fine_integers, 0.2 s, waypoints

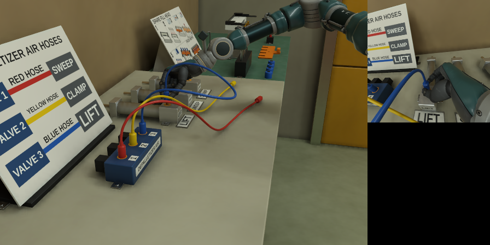R 644 -208 928, 16 71 -69, 98 -21 1, 5, tips 17 33 124, 16 61 126, 7 45 62, -10 43 56, -22 42 51. Base. Camera 292 835 1332, 25 -88 -41, -96 -27 -1
64381,-20804,92843,-19438,-15862,-8482,459,1710,3338,12416,1586,6081,12567,683,4513,6206,-998,4314,5574,-2204,4226,5090,0,0,0

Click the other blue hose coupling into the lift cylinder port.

64382,-20798,92791,-19443,-15865,-8472,0,1610,4637,12016,1770,4728,12142,677,4442,6292,-1010,4332,5558,-2168,4233,5099,-1,-11,6
